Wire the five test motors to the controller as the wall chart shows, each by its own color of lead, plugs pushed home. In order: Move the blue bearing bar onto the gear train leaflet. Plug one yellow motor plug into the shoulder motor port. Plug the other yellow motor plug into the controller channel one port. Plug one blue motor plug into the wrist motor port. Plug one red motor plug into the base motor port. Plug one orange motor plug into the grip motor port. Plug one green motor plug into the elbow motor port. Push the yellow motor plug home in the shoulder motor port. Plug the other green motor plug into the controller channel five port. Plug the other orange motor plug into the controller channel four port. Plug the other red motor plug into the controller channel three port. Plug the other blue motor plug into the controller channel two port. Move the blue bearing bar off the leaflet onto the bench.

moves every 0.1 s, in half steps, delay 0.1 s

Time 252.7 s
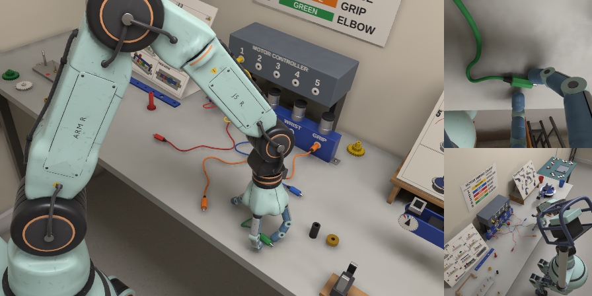C540 R537680392509599486553484417091t500385625i520512647m481512647e469557390

R491500507500476500500t500497497
R497500504500488500500t500500499
Rt500500499
R500500500t500499499
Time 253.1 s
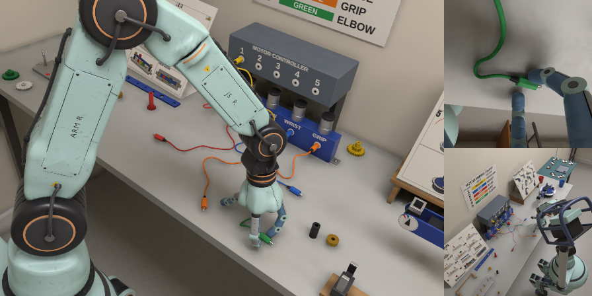C540 R535680394511599487565483426091t500385625i520512647m481512647e467556390

hold
Ri493496500m506496500
Ri493496501m507495501
Ri492496500m508495500
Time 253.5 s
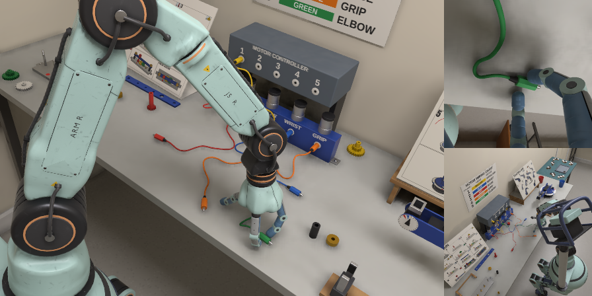C540 R535680394511599487565483426089t500382622i517510647m483510647e467556390

Ri492496499m507496499
Ri491495498m507496498
Ri489494497m511495496
Ri488495496m513495495
